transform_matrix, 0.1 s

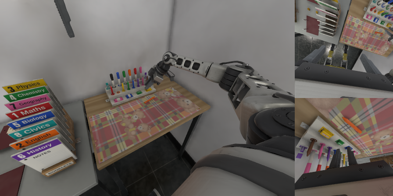R 564 -371 90, 40 41 -82, -83 54 -14, 21. L 432 -12 420, 0 0 -100, 0 -100 0, 110. Base. Head -36 40. Camera 109 -50 459, 62 -45 -64, -58 -81 0
right matrix: -0.385 -0.831 0.401 0.564 -0.739 0.538 0.405 -0.371 -0.553 -0.140 -0.822 0.090; gripper: 0.021
left matrix: 1.000 0.000 0.001 0.432 0.000 -1.000 0.000 -0.012 0.001 0.000 -1.000 0.420; gripper: 0.110
base: 0.000 0.000 0.000
head: -0.621 0.698

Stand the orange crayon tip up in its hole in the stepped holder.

right matrix: -0.190 -0.961 0.203 0.548 -0.849 0.264 0.458 -0.381 -0.494 -0.085 -0.865 0.079
left matrix: 1.000 0.000 0.001 0.433 0.000 -1.000 0.000 -0.011 0.001 0.000 -1.000 0.420
head: -0.622 0.696
